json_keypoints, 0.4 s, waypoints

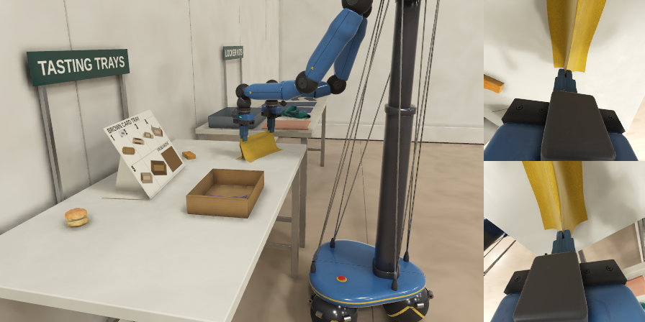R 489 -131 103, 3 -1 -100, 92 -39 3, 2. L 575 76 102, 2 -1 -100, -92 38 -2, 2. Base. Camera 37 1838 531, 29 -92 -28, -96 -29 -2
{"right": {"points": [485.5, -129.7, 223.0, 478.8, -126.5, 102.8, 499.3, -135.2, 103.4]}, "left": {"points": [572.7, 77.5, 222.3, 565.2, 80.6, 102.0, 585.6, 72.1, 102.6]}, "base": [0.0, 0.0, 0.000]}

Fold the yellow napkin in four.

{"right": {"points": [483.7, -130.6, 257.7, 478.5, -127.0, 137.3, 497.9, -142.0, 138.5]}, "left": {"points": [621.7, 47.3, 257.5, 616.2, 50.8, 137.1, 635.1, 36.4, 138.2]}, "base": [0.0, -0.2, 0.000]}
